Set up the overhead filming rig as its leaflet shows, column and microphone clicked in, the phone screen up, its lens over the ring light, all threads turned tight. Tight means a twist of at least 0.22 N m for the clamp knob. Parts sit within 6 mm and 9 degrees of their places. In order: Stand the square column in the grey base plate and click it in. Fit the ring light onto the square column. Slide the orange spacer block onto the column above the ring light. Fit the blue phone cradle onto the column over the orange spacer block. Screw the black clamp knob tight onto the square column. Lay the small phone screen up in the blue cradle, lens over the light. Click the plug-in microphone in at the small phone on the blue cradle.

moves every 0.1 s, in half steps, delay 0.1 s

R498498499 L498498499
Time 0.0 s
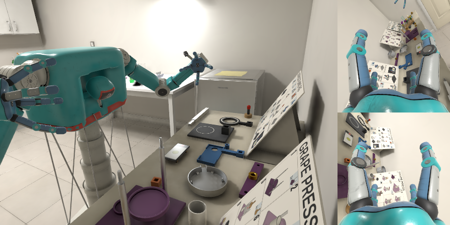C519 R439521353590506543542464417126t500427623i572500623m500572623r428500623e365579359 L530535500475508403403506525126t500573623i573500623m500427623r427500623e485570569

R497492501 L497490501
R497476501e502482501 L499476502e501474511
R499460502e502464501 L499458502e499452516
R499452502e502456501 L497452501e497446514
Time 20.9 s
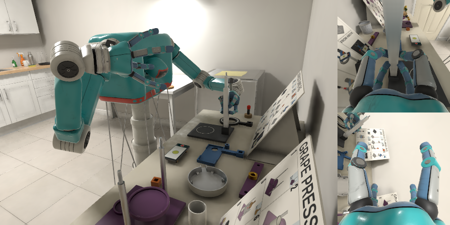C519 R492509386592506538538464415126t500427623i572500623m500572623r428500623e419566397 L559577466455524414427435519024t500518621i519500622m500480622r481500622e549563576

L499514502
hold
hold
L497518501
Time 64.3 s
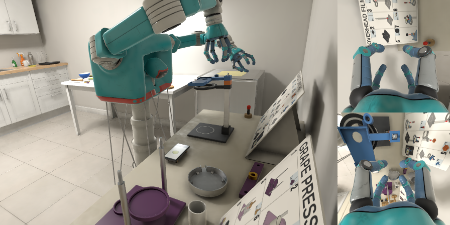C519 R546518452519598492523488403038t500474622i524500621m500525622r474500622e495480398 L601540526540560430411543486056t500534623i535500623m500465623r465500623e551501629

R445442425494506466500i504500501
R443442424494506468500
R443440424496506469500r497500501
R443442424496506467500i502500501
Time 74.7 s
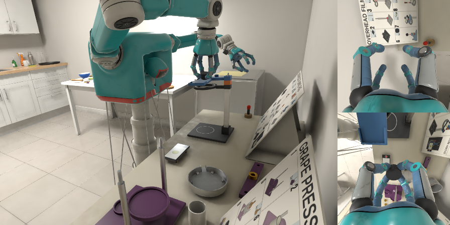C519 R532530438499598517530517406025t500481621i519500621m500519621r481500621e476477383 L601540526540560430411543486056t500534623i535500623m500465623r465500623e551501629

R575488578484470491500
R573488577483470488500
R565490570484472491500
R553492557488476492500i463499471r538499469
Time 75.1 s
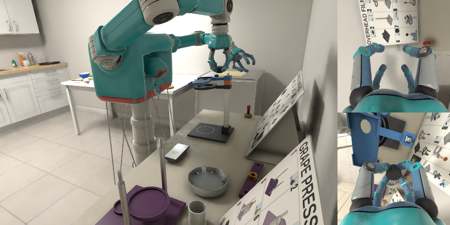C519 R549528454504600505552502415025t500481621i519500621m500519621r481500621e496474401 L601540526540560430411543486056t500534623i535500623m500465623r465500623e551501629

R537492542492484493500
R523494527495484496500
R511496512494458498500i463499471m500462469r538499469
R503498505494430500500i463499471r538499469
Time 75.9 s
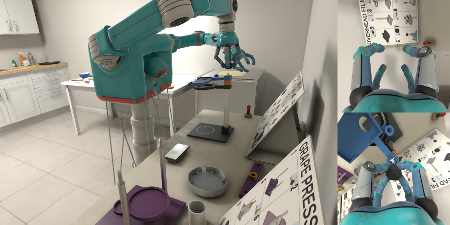C519 R559527464508600499595492471025t500481621i519500621m500519621r481500621e505476413 L601540526540560430411543486056t500534623i535500623m500465623r465500623e551501629

R497498501495414503500i463499471r538499469
R498498499495420503500i463499471r538499469
R497498501496448501500i463499472r538499470
Ri463499472r538499470
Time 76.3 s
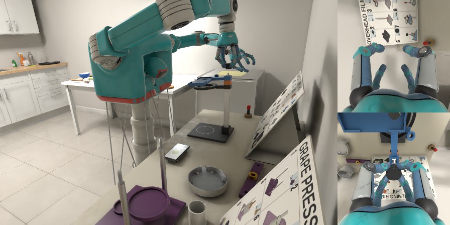C519 R559527464508600499594493533025t500481621i519500621m500519621r481500621e505479412 L601540526540560430411543486056t500534623i535500623m500465623r465500623e551501629

Ri463499471r538499469
Ri463499472r538499469
Ri463499472r538499469
Ri463498472r538499469
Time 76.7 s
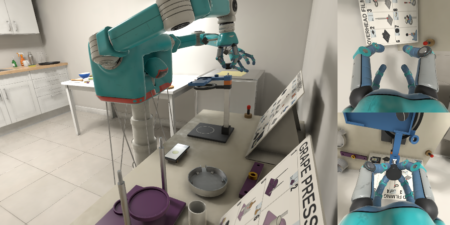C519 R559527464508600499591493541025t500481621i519500621m500519621r481500621e505479412 L601540526540560430411543486056t500534623i535500623m500465623r465500623e551501629

Ri463498472r538499469
R498496499i463498472r538499469
Ri463498472r538499469
Ri463498472r538498469
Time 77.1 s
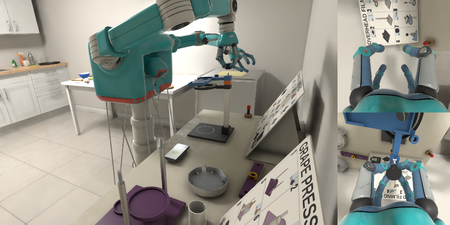C519 R559527464508600499591493541025t500481621i519500621m500519621r481500621e505479412 L601540526540560430411543486056t500534623i535500623m500465623r465500623e551501629

R499498502499500502500i463498472r538498469
R499500502501500503500i463498472r538498469
R499504502503498505500i463498472r538498469
R499508502504498508500i463498472r538498469
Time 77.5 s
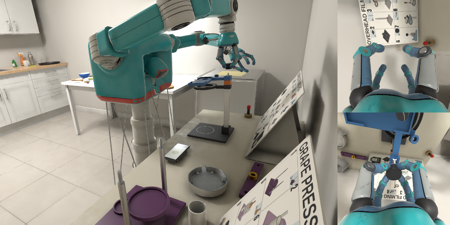C519 R559528464507600499591494541025t500481621i519500621m500519621r481500621e506479413 L601540526540560430411543486056t500534623i535500623m500465623r465500623e551501629

R499512502504500508500i463498472r538498469
R499516502502500507500i463498472r538498469
R499516502i463498472r538498469
R497516501i463498472r538498469
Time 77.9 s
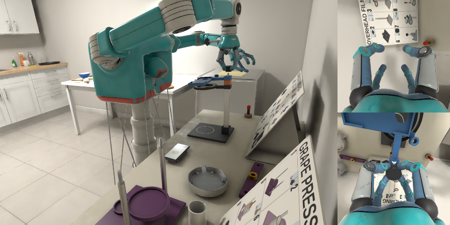C519 R559531465502600502591498541025t500481621i519500621m500519621r481500621e507482413 L601540526540560430411543486056t500534623i535500623m500465623r465500623e551501629

R497512501i463498472r538498469
R498508499i463498472r538498469
R500504500i463498472r538498469
Ri463498472r538498469
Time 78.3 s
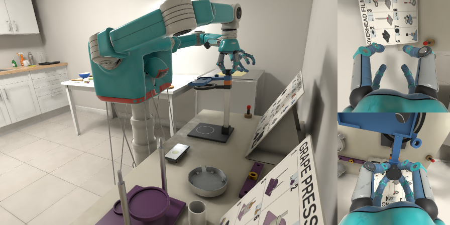C519 R559534465501600502591498541025t500481621i519500621m500519621r481500621e507483413 L601540526540560430411543486056t500534623i535500623m500465623r465500623e551501629

Ri463498472r538498469
Ri463498472r538498469
Ri463498472r538498469
R498500499500524500500t500523486i468498480m500467476r533498477
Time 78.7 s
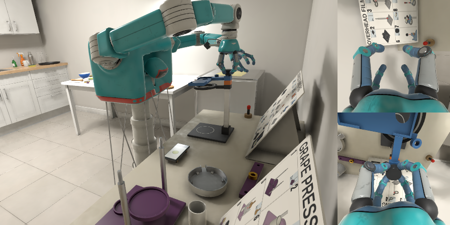C519 R559534465501600502591498541025t500481621i519500621m500519621r481500621e507483413 L601540526540560430411543486056t500534623i535500623m500465623r465500623e551501629

R500500500500566500500t500518490i475497486m500473483r527497483
R500500500500596500500t500515493i479497490m500476487r523497487e497484503
R500500500500606500500t500513494i482497492m500479489r520497490
R498502499502606501500t500511495i484497494m500482491r518497492
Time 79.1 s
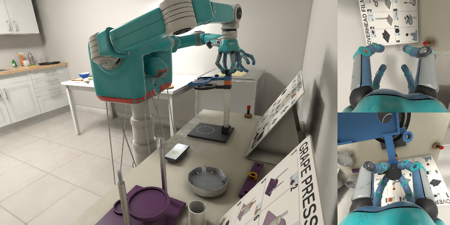C519 R559534465501600502600499501025t500481621i519500621m500520621r481500621e507482414 L601540526540560430411543486056t500534623i535500623m500465623r465500623e551501629

R498502499502606501500t500510495i486497494m500484492r516497492
R498502499500608500500t500510496i487497495m500485493r515497493
R500502500500608500500t500509496i488497495m500486493r514497493e494480504
R500502500500608500500i488497496m500486494r514497494
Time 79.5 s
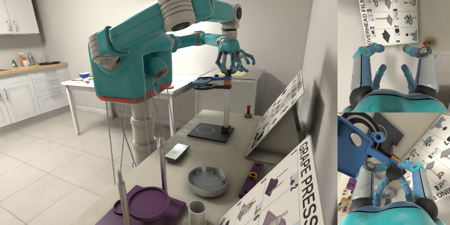C519 R559534465501600502571501430026t500480622i520500622m500520621r480500621e506479414 L601540526540560430411543486056t500534623i535500623m500465623r465500623e551501629

R498502499502608501500i489497496m500487494r513497494
R498502499502606501500i489497496r513497494
R498502499502608501500t500508497i489497496m500488495r513497495
R500502500499608502500i490497496r513497495e496480511
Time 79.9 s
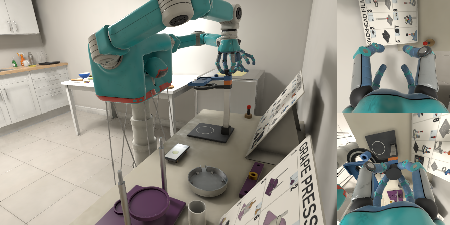C519 R559534465502600502500502400027t500480622i520500622m500520621r480500621e505475415 L601540526540560430411543486056t500534623i535500623m500465623r465500623e551501629

R498502499501606503500t500509496i490497496r513497495
R500502500502608501500i490497496r513497495
R498502499500608500500i490497496r513497495
R497502501500608500500i490497496r513497494
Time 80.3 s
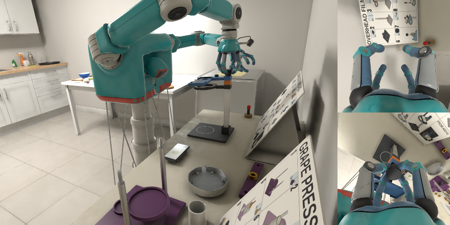C519 R559534465502600502428503430027t500480622i520500622m500520622r480500622e504471417 L601540526540560430411543486056t500534623i535500623m500465623r465500623e551501629

R499502502502606501500i490497496r513497494e495476515
R500502500502608501500i490497496r513497494
R500502500502608501500i490497497r512497495
R499502502502606501500i490497497r512497495
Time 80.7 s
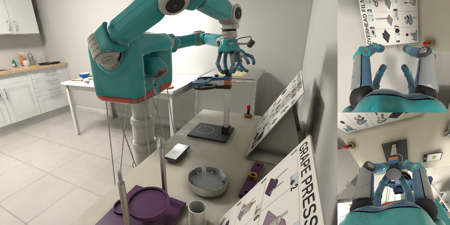C519 R559534465502600502400502503027t500480622i520500622m500520622r480500622e503466420 L600540526540560430411543486056t500534623i535500623m500465623r465500623e551501629

R497502501502608501500i490497497r512497495
R499502502502608501500i490497496m500489495r512497495
R499502502502608501500i490496496r512497494e494476525
R499502502502608501500i490496496r512497494
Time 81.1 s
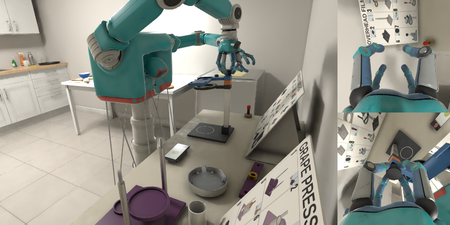C519 R559534465502600502432500573027t500480622i520500622m500520622r480500622e502461423 L601540526540560430411543486056t500534623i535500623m500465623r465500623e551501629

R499500502502606501500i490496497r512497495
R499500502502608501500i490496497r512497495
R499500502502608501500i490496497r512497495
R499500502502584501500i490496496r512497495
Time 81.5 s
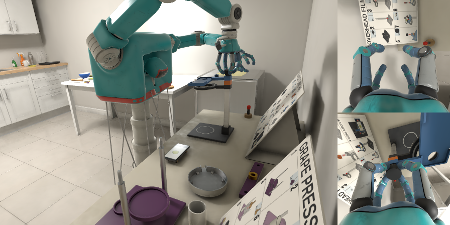C519 R559534465501600502495498600027t500480622i520500622m500520622r480500622e500456429 L601540526540560430411543486056t500534623i535500623m500465623r465500623e551501629

R499500502500540500500i490496496r512496495
Ri490496496r512496495
Ri490496496r512496494
Ri490496496r512496494
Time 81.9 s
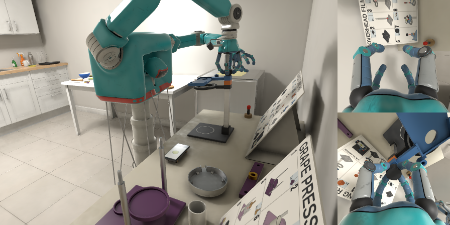C519 R559534465501600501541498591027t500480622i520500622m500520622r480500622e499454432 L601540526540560430411543486056t500534623i535500623m500465623r465500623e551501629

Rt500504499i495498499m500494498r506498498
Rt500499500i499500500m500499500r500500501
Rt500498500i501500500m500501500r499500500
Rt500497500i503500500m500503500r497500500
Rt500497500i504500500m500504500r496500500
Rt500495500i507500500m500506500r494500500
Rt500495501m500505501r495500501
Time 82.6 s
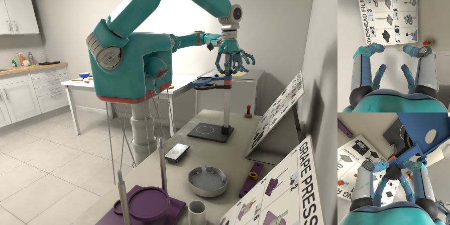C519 R559534465501600502541498591033t500477622i523500622m500523622r477500622e500454432 L601540526540560430411543486056t500534623i535500623m500465623r465500623e551501629

Rt500495501m500505501r496500501
Ri503500501r497500501
hold
R498498499500478500500
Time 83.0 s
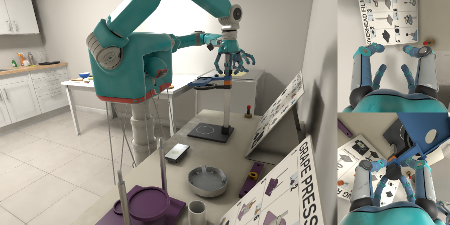C519 R559535465501600502541498591044t500471623i528500623m500528623r472500623e500454432 L601540526540560430411543486056t500534623i535500623m500465623r465500623e551501629

R498496499500436500500
R498496499498406499500
R500498500499398497500
R499498502498398499500
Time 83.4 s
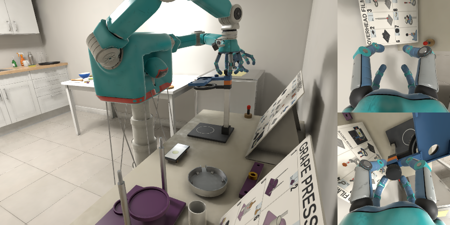C519 R559534465501600501501498600045t500471623i530500623m500529623r471500623e500457428 L601540526540560430411543486056t500534623i535500623m500465623r465500623e551501629

R497496501498398499500
R498496499500396500500
R498496499500396500500
R498496499498396499500e505518485
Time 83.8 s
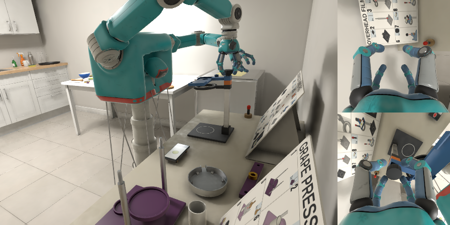C519 R559534465502600501439500579045t500471623i530500623m500529623r471500623e502462423 L601540526540560430411543486056t500534623i535500623m500465623r465500623e551501629

R497496501499398497500
R497498501498396499500
R498498499498396499500
R500496500500396500500
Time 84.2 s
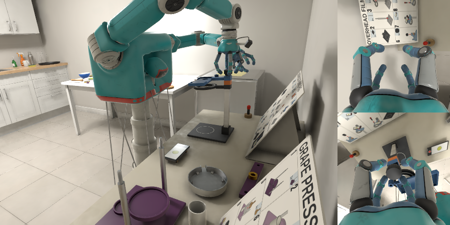C519 R559534465502600501400502504045t500471623i530500623m500529623r471500623e503466420 L601540526540560430411543486056t500534623i535500623m500465623r465500623e551501629

R497496501500396500500
R497496501498398499500e504516493
R498496499498396499500
R497498501500396500500
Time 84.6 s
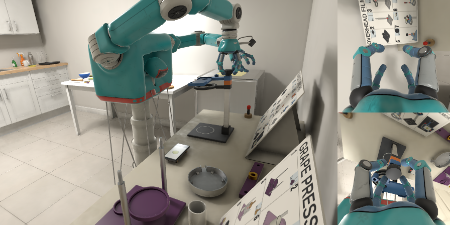C519 R559534465502600502426502432045t500471623i530500623m500529623r471500623e504471417 L601540526540560430411543486056t500534623i535500623m500465623r465500623e551501629

R498498499500396500500
R500496500500396500500
R499496502498396499500e503512497
R497496501499396497500
